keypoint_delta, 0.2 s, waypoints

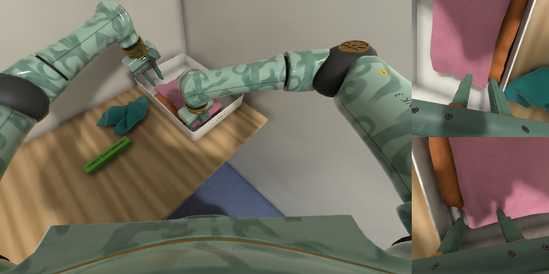R -37 452 333, -6 97 22, 72 -11 68, 57. L -193 384 482, 21 97 12, -71 24 -66, 30. Base. Camera 484, 0 87 50, 100 0 0

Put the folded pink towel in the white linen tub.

R501507500499499501499499501 L500500500 B500500500
